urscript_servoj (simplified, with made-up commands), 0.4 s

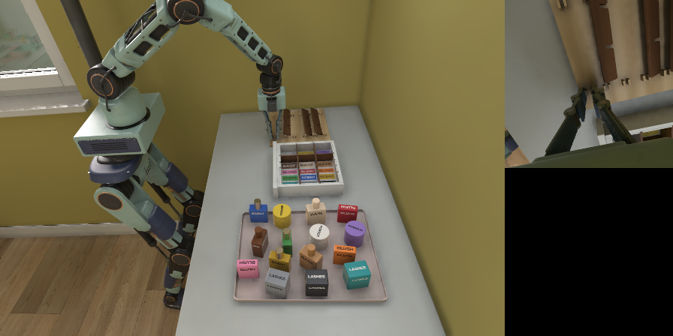R joints 13 50 33 103 -41 40 -47, 512 107 850, 0 0 -100, 100 0 0, 14. Torso joints 397. Base. Camera 548 -939 1589, -10 75 -65, 99 4 -10
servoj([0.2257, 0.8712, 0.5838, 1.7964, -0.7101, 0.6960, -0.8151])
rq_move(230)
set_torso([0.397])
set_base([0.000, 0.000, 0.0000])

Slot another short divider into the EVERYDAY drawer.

servoj([0.2236, 0.9050, 0.5896, 1.7188, -0.6992, 0.7390, -0.8502])
rq_move(241)
